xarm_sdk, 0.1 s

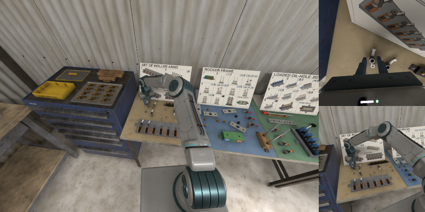R 696 196 27, -1 0 -100, 30 -95 -1, 30. Base. Head -4 48. Camera 2 145 756, 67 -5 -74, -7 -100 0
arm.set_servo_cartesian([695.7, 195.6, 26.6, -179.7, 0.3, 17.4])
arm.set_gripper_position(230)
base.move(0.0, 0.0, 0.0)
head.move(-4.1, 48.0)

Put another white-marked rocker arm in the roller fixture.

arm.set_servo_cartesian([695.7, 195.7, 25.4, -179.7, 0.3, 17.4])
arm.set_gripper_position(90)
